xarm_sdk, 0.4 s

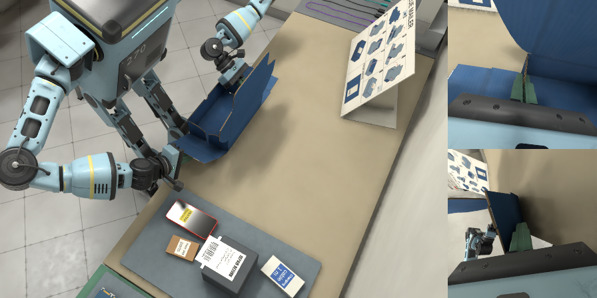R 413 -184 50, 20 86 -48, 1 -49 -87, 0. L 434 146 48, 81 0 -59, 0 -100 0, 2. Base. Camera 865 -653 1072, -31 44 -84, 83 55 -2
right.set_servo_cartesian([412.9, -183.5, 50.1, -118.6, -6.2, -10.0])
right.set_gripper_position(0)
left.set_servo_cartesian([434.1, 145.9, 47.7, 179.8, -54.2, 0.1])
left.set_gripper_position(16)
base.move(0.0, 0.0, 0.0)

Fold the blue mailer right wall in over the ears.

right.set_servo_cartesian([429.3, -164.1, 55.8, -124.5, -9.7, -9.0])
right.set_gripper_position(193)
left.set_servo_cartesian([435.4, 147.4, 38.0, 180.6, -53.2, -0.6])
left.set_gripper_position(0)
base.move(-0.1, 0.0, 0.0)
